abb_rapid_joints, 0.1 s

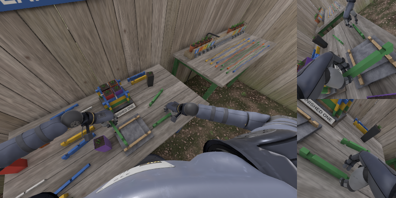R joints 10 65 -50 121 21 -44 44, 399 -248 56, 0 0 -100, 94 35 0, 28, tips 15 25 124, 23 68 125, 6 68 125, -10 40 66, -21 39 59. L joints 45 60 -74 122 66 -44 -7, 389 132 127, -3 -3 -100, -41 91 -2, 9, tips 16 -34 125, 24 -58 125, 7 -57 126, -10 -42 56, -22 -41 51. Torso joints 799. Base. Camera 120 -19 700, 56 -15 -82, -26 -97 0
T_ROB_R: MoveAbsJ [10.0,64.8,-50.1,120.8,21.4,-43.9,43.9], vmax, fine, tool0;
T_ROB_R: g_MoveTo 28.0;
T_ROB_R: Set_thumb [15.1,25.3,124.2];
T_ROB_R: Set_index [23.5,68.4,125.4];
T_ROB_R: Set_middle [6.2,68.1,125.2];
T_ROB_R: Set_ring [-9.7,40.2,65.6];
T_ROB_R: Set_little [-21.0,39.5,59.1];
T_ROB_L: MoveAbsJ [44.8,59.6,-73.7,121.9,65.6,-44.4,-7.0], vmax, fine, tool0;
T_ROB_L: g_MoveTo 8.9;
T_ROB_L: Set_thumb [15.6,-34.0,124.7];
T_ROB_L: Set_index [23.7,-58.4,125.2];
T_ROB_L: Set_middle [6.7,-57.3,125.6];
T_ROB_L: Set_ring [-10.5,-42.2,55.9];
T_ROB_L: Set_little [-22.0,-41.4,51.3];
Set_torso [799.3];
Set_base [0.0,0.0,0.0];

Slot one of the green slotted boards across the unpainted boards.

T_ROB_R: MoveAbsJ [10.1,64.6,-50.1,121.0,21.3,-44.2,44.0], vmax, fine, tool0;
T_ROB_R: Set_thumb [15.1,24.8,124.2];
T_ROB_R: Set_index [23.4,68.5,125.4];
T_ROB_R: Set_middle [6.1,67.8,125.2];
T_ROB_R: Set_ring [-9.8,40.3,65.6];
T_ROB_R: Set_little [-21.5,39.5,58.5];
T_ROB_L: MoveAbsJ [42.0,57.1,-75.6,121.4,61.6,-43.1,-7.9], vmax, fine, tool0;
T_ROB_L: g_MoveTo 0.0;
T_ROB_L: Set_thumb [16.8,-51.8,118.6];
T_ROB_L: Set_index [22.5,-51.0,122.4];
T_ROB_L: Set_middle [5.7,-47.4,121.1];
T_ROB_L: Set_ring [-10.2,-42.1,55.9];
T_ROB_L: Set_little [-21.5,-41.0,51.8];
Set_base [-0.2,0.0,0.0];
